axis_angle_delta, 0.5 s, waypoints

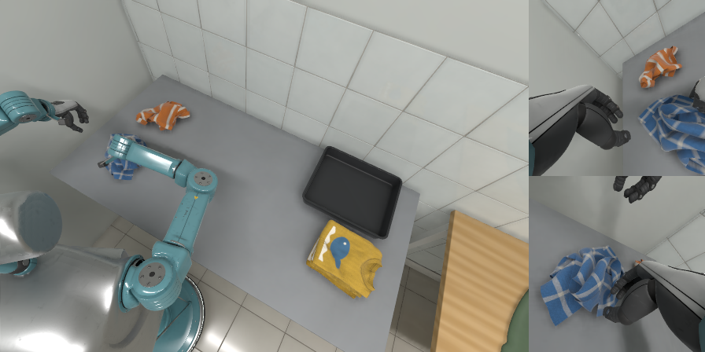R 591 31 835, 0 0 -100, 90 44 0, 27, tips 15 26 124, 21 68 126, 4 68 125. L 639 190 958, 0 0 -100, -100 -2 0, 27, tips 15 -26 124, 21 -68 125, 4 -68 125. Base. Camera 74 -444 1692, 48 -5 -88, 3 -100 7

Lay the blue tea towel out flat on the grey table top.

right position: 0.6 -0.4 -4.0; rotation: 0.01 -0.03 -1.00 13.1; gripper: 2.6; thumb: 0.0 0.0 0.0; index: 0.0 0.0 0.0; middle: 0.0 -0.1 -0.1
left position: 0.0 0.0 0.0; gripper: 2.6; thumb: 0.0 0.0 0.0; index: 0.0 0.0 0.0; middle: 0.0 -0.1 0.0
base: 0.0 0.0 0.0
